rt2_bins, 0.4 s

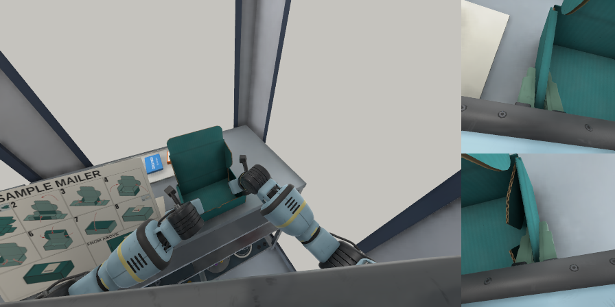R 518 -69 32, 53 21 -82, 37 -93 1, 6. L 431 140 35, 63 24 -74, 37 -93 2, 10. Base. Head -5 42. Camera 92 -8 599, 74 -6 -67, -9 -100 0

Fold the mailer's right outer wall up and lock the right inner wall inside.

0 130 129 124 138 101 128 239 130 125 124 128 129 133 235 128 128 128 128 128
